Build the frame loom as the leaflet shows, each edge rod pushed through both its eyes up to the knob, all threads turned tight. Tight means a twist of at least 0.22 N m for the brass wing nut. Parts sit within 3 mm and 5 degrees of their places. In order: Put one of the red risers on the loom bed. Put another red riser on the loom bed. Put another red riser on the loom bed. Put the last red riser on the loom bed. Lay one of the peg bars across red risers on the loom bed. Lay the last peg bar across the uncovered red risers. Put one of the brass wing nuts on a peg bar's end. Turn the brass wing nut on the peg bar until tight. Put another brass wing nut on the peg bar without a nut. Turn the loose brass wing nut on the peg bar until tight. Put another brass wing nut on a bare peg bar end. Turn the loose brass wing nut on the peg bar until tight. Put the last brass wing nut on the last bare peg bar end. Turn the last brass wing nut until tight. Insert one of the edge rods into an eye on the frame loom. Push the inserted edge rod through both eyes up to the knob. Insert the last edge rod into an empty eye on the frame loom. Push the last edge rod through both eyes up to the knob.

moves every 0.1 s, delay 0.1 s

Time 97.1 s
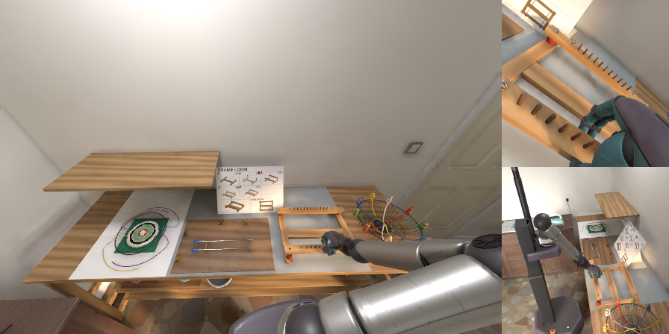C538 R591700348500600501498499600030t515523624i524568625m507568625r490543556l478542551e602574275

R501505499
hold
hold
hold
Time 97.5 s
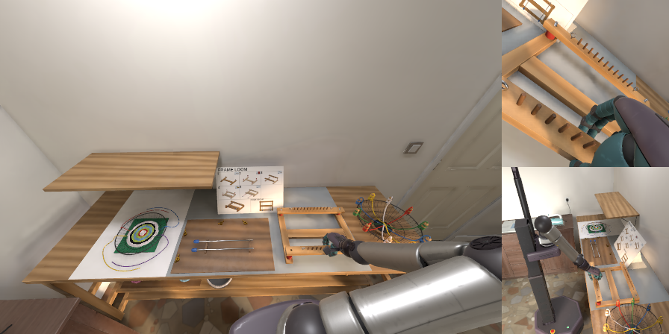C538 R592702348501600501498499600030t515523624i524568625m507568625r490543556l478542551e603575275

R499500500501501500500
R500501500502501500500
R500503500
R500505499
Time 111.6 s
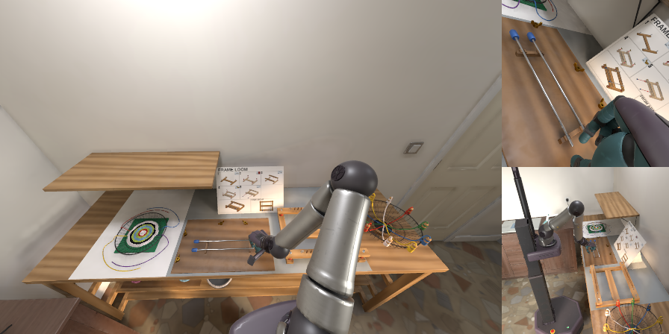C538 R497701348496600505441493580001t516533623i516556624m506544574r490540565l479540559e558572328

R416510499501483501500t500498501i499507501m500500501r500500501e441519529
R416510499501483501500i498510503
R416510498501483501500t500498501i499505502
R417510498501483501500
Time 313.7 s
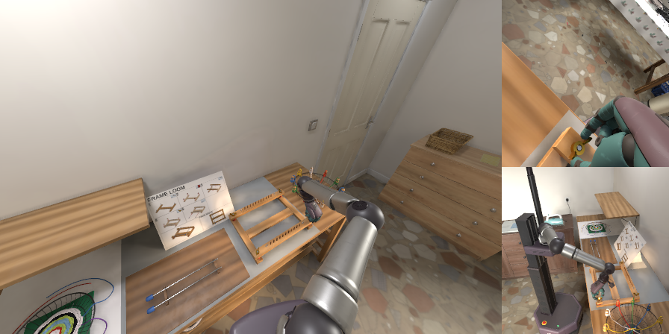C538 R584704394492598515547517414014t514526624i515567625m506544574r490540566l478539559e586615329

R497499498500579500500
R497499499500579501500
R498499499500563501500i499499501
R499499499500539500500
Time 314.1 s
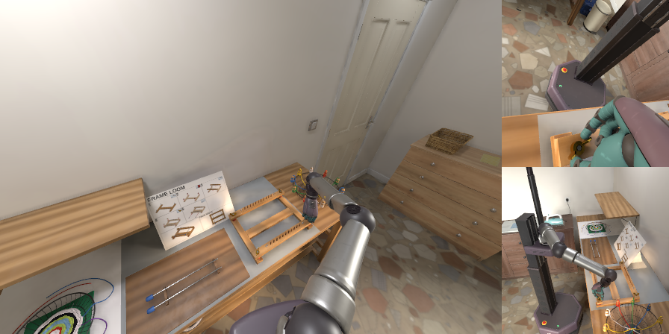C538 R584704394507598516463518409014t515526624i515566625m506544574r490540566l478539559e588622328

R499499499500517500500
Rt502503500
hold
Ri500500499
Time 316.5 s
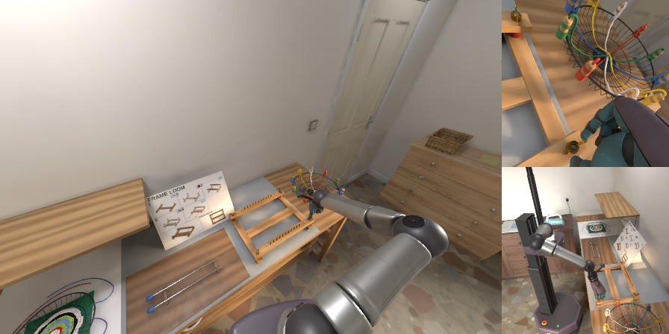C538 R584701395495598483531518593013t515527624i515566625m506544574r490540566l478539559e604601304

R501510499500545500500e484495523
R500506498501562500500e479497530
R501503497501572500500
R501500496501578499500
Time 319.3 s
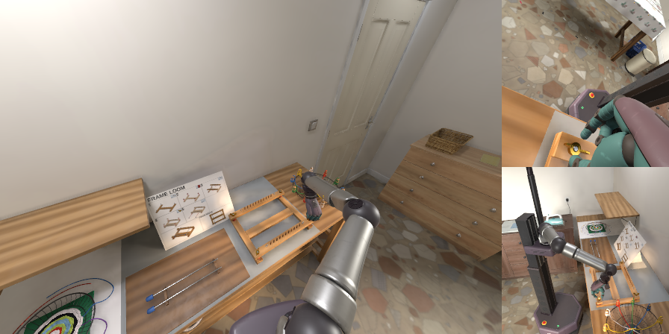C538 R585700394490598516553518417013t516527624i515567625m506544574r490540566l478539559e587607327

R500494501500421499500
R500496501500421500500e521476471
R499498501500421500500e524481467
R498499501500421500500
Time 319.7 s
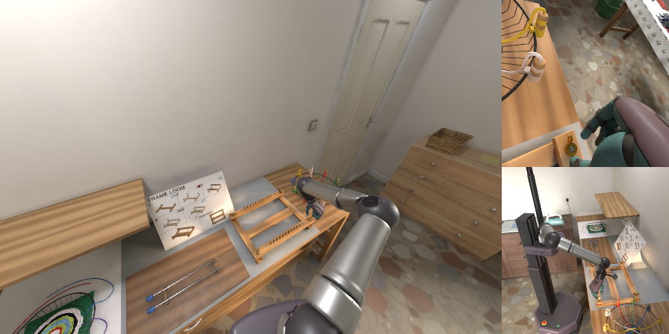C538 R585698395482598502598518489014t515527625i515567625m506544574r490540566l478539559e593599319

R498500501500421500500
R497501501501422500500e528500463
R498505501501428500500
R498509501501434500500
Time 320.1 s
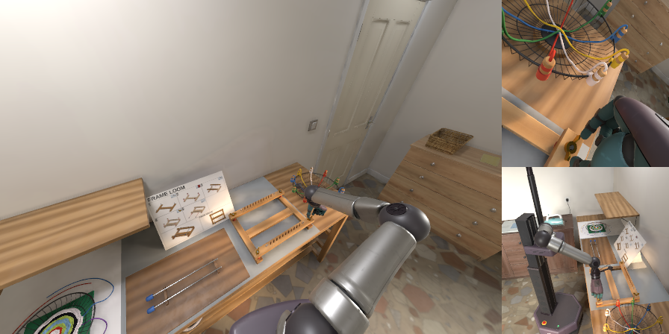C538 R584698395487598487570518569014t515527625i515567625m506544574r490540566l478539559e601597308

R499512501501452500500
R500513500501488500500e509519494
R501512500501522500500e499512507
R501509498501549501500e489505520
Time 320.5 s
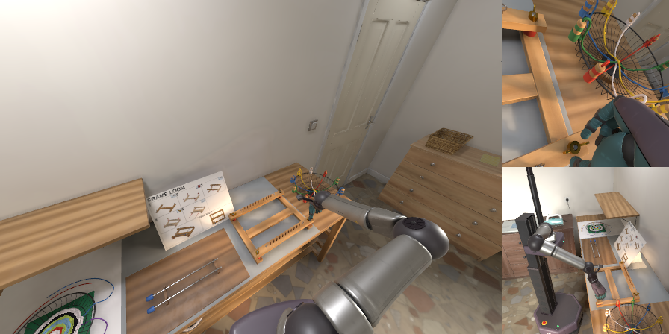C538 R584702395494598483534518592014t515527625i515567625m506544574r490540566l478539559e604603304

R501505498501565500500e481500529
R501502497501574500500e477504535
R501501496500578499500
R500500495500579499500i499500501
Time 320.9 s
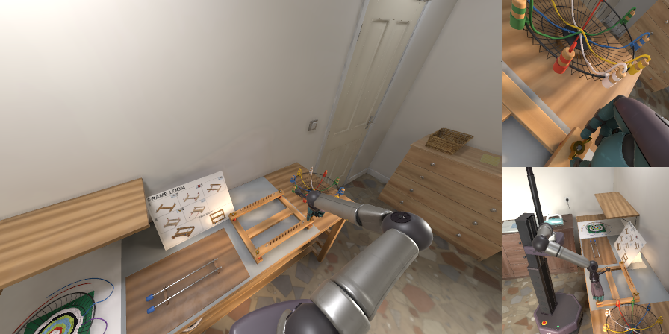C538 R585704395484598492585518549014t514526625i515567625m506544574r490540566l478539559e599604314

R499500495499580499500t501501500
R498499495499580499500t501502500
R497499495499580500500i500499500
R497499496499580500500e481530523
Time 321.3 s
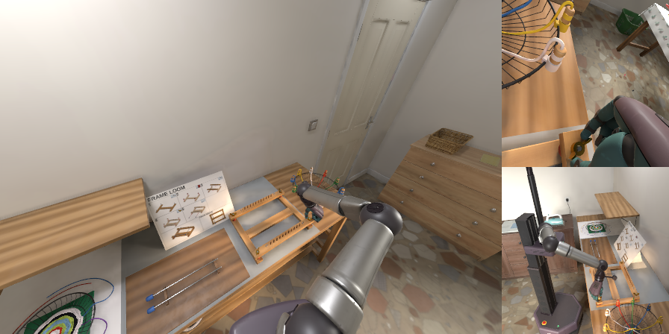C538 R585704394484598507592518465015t514526625i515567626m506544574r490540566l478539559e590609324

R497500496499580501500
R497500497499580501500i500499499
R497499498500579501500t502502499
R496499499500579500500
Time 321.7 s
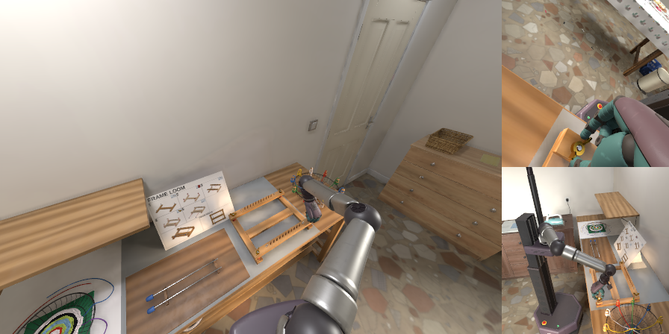C538 R584705394495598517529518406014t514526625i515567626m506544574r490540566l478539559e587619329

R497499499500579500500t502502499
R498499499499566500500
R499499499499542501500
hold
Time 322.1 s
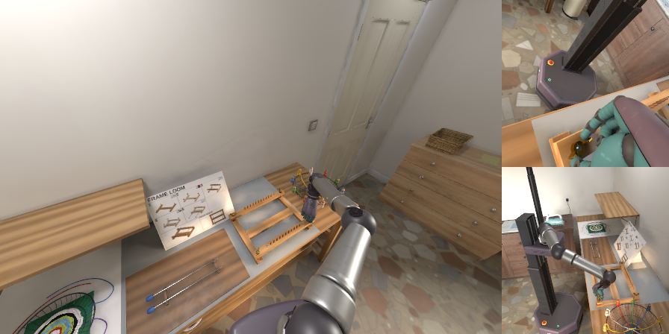C538 R584705394509598515451517415013t515527624i515566625m506544574r490540566l478539559e588624328

hold
Rt502502500
hold
R500499498501496499500
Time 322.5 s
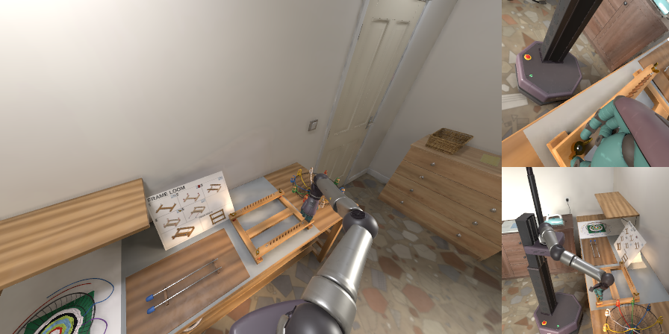C538 R584705394509599514443517420013t515527624i515566625m506544574r490540566l478539559e589624327

R500497498501476499500
R501495498501452499500t502502500
R501490498500432500500
R502487499500424500500t501501500
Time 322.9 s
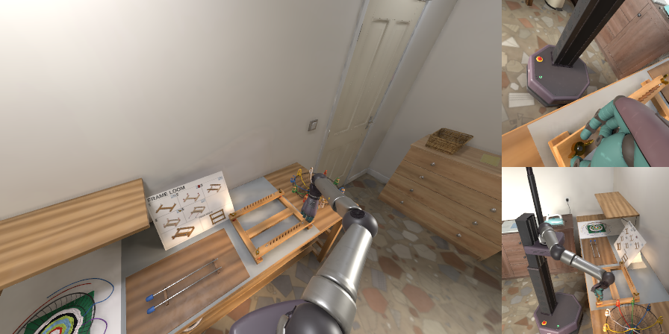C538 R584704394506598517470518407012t516528624i515566625m506544574r490540566l478539559e587621329

R502485499499421500500t499499500
R502485500499421499500i500501500
R502487501500421499500t499505499i500495499m500500499r500500499
R501490501500421499500t499501500i500499500m500499500r499500500
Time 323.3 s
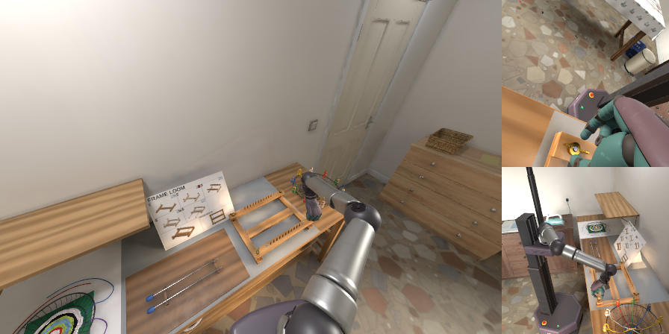C538 R585700394491598515553518417012t516528624i515566625m506544574r490540566l478539559e588611327

R501494501500421500500t500507498i501493498m500500499r500500499l501500499e519474475
R500497501499421500500t500498501i500502501m500500501r500500501l501500500e522478470
R499499501500421500500t501506499i501495499m500500499r500500499l501500499
R498499501500421500500t501511497i501489497m500500497r500500497l500500497
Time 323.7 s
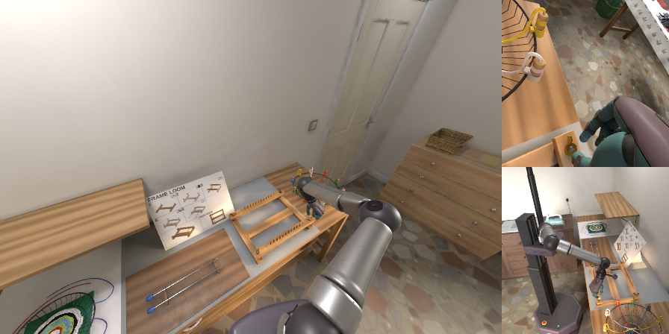C538 R585698395482598502598518489007t515532624i516563625m506543574r490540566l479539559e595602318

R498500501500421500500t499497501i499502501m500500501r500500501l500500501e527493462
R498501501501422500500t499493502m500500502r500500501
R497505500501427500500r500500502l500500502e523504467
R497509500501433500500e516504476
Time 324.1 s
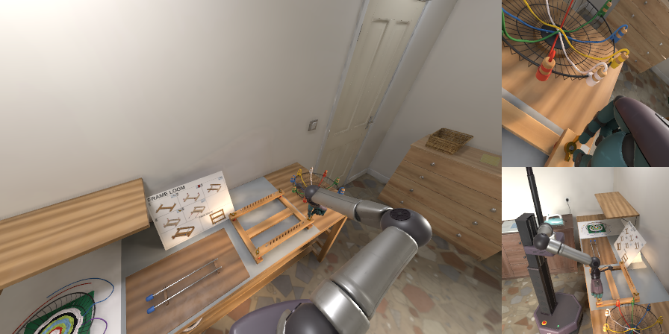C538 R584698395487598487570518569007t515531624i515563625m506543574r490540566l479539559e603601306

R498512500502452500500i500501500e510507486
R500513501501488500500e500503501
R502512500501522500500e492499513
R502509499500549500500e484496524
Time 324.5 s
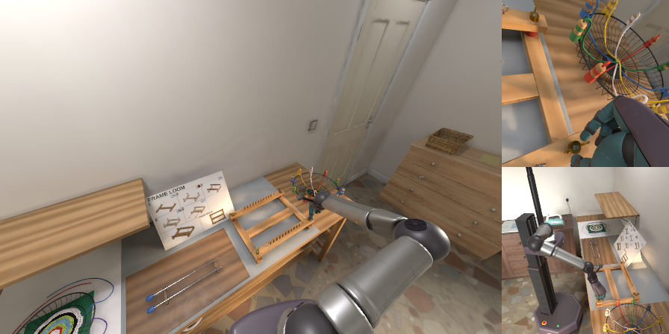C538 R584702395494598483533518593010t515529625i515565626m506543575r490540566l479539559e604602305

R501505498501563500500e479496530
R501502497501571500500e476501534
R501500496501575499500
R500500495500576499500
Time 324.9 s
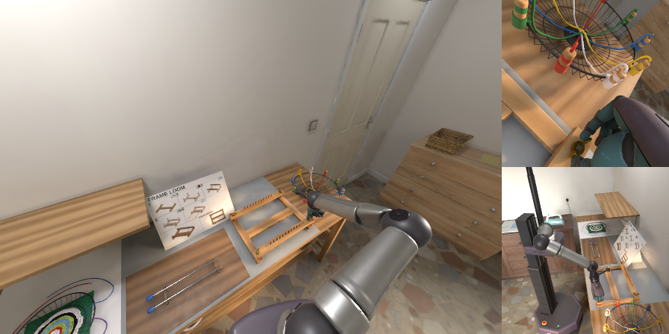C538 R585704395484598491584518551011t514529625i515565626m506543575r490540566l479539559e597601315

R499500495499576499500t501500499
R498500495499576500500e478523530
R498500496499576500500
R497499496500576500500
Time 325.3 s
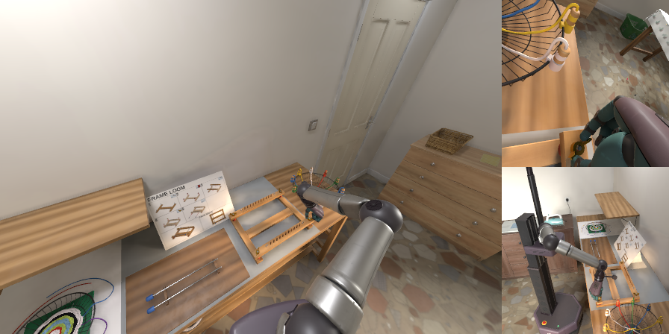C538 R585705394483598506594518470011t514528624i515565626m506543575r490540566l479539559e590607324

R497499497500575500500t502501500
R497499497500575500500t502502500i499500499
R497499498500575500500t503502500
R497499499499569500500
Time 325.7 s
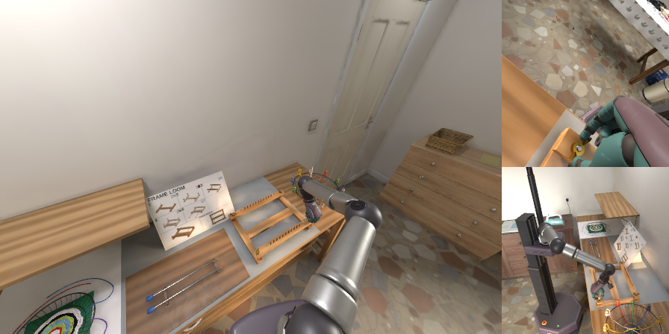C538 R584705394493598517539518410012t513528624i515565625m506543575r490540566l479539559e586616330

R497499499499560500500t503502500
R498499499500542501500t504508499i501493499m500500498r500500499l500500499
R498499499500524501500t505514497i502487497m500500497r500500497l500500497
Rt507518495i502483495m500500497l501500497
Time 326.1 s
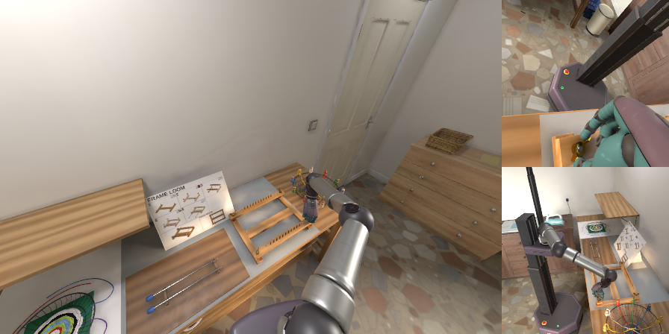C538 R584705394504599517478517404011t509528624i516564625m507543574r490540566l478539559e586620330

Rt508516496i501485495m500500497r500500497
Rt508510498i500490497m500500497r500500497l501501498
Rt506502500i499498499m500500497l501500498
R499499499501498500500t506500501i499499500r500500498l500500498
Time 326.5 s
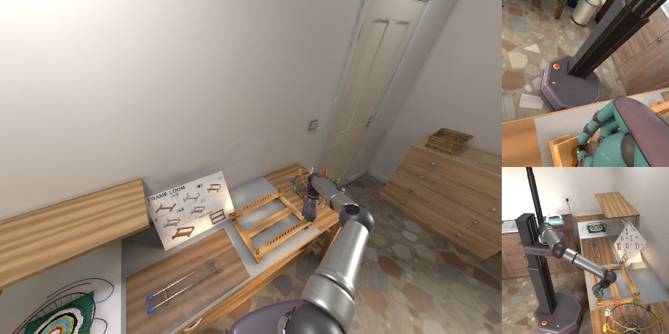C538 R584705394504599516474517405000t509537622i517558624m507544570r490540562l479540556e586621330

R499498499500486500500t506497501i499502500m500500501r500500501l501500500
R500498500500472500500t506492502i498507501m500499503r500500502l500500503
R500498500500458499500t506490502i499510501m500500505
R501498500500452499500t505489502i499510502m500499503r500500502l500500503
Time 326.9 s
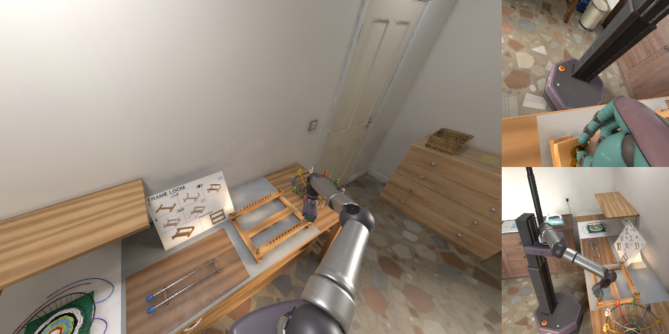C538 R584705394501599517491517402002t512535623i516561624m507543571r490540562l479540556e585619330

R501495499500452499500t503489502i499506501m500500502r500500502l500500502
R502492499500459500500t502491501i499502500m500501501r500500502
R501493499500473500500t501496501r500500502
Rt500501500i500499500l500499501
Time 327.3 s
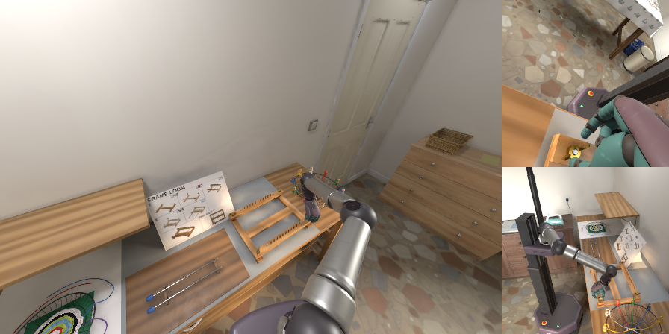C538 R584703394493598516540518410018t516523624i515569625m507543574r490540565l479540559e586613329

Rt499503500
hold
hold
R499497499
R499488499497500498500
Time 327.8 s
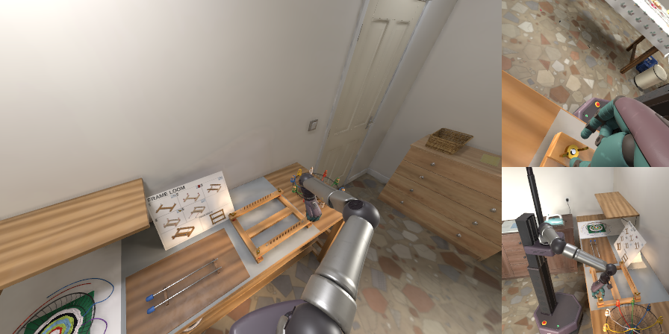C538 R584703394492598515547517413015t515526625i515568625m507544574r490540566l479539560e586613329

R499476500494500497500
R499465500491500495500
R498460501490500494500
R498464500490500495500
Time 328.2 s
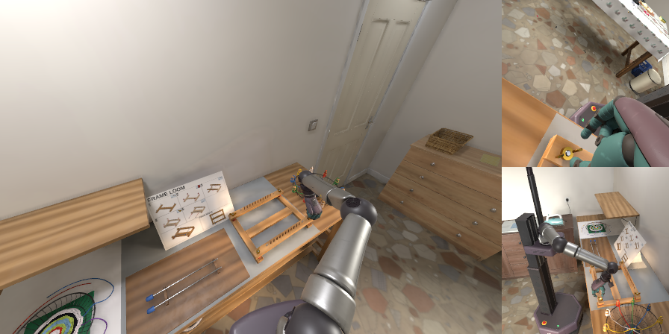C538 R584695394495599509547510412015t515526625i515568625m507544574r490540566l479539560e582610332

R498471500492500496500
R499482499495500497500
hold
hold
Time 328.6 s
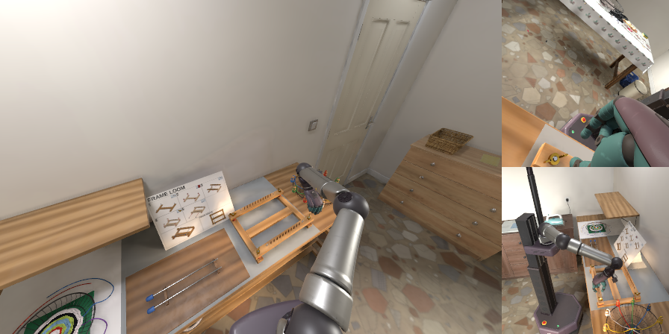C538 R584687394500600500547500412015t515526625i515568625m507544574r490540566l479539560e578608334

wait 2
R500500499
R502500499500500498500
R505501499500499495500
R510501498500497491500
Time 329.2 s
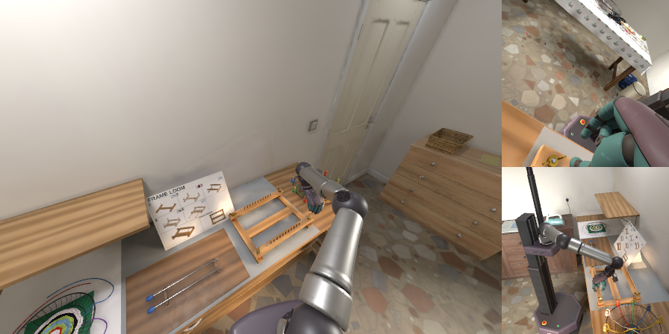C538 R585687394501600500547499412015t515526625i515568625m507544574r490540566l479539560e577608334

R515501498500495486500
R520500499500494481500e494500503
R525498500500492476500e492501505
R529495502500490472500
